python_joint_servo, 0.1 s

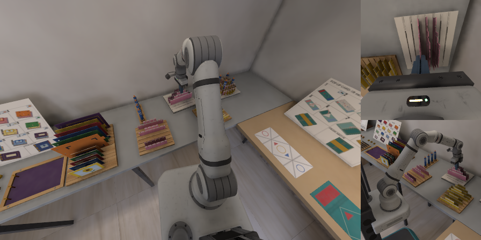R joints 0 39 84 -2 56 75, 676 -4 919, 1 -3 -100, 96 28 0, 1. Torso joints 458. Camera -3 136 1482, 60 -12 -79, -19 -98 0
arm.servo_j([-0.005, 0.686, 1.466, -0.041, 0.975, 1.310])
arm.gripper.move(0.001)
torso.move(0.458)

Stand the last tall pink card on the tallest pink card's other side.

arm.servo_j([-0.009, 0.691, 1.473, -0.041, 0.963, 1.315])
arm.gripper.move(0.000)
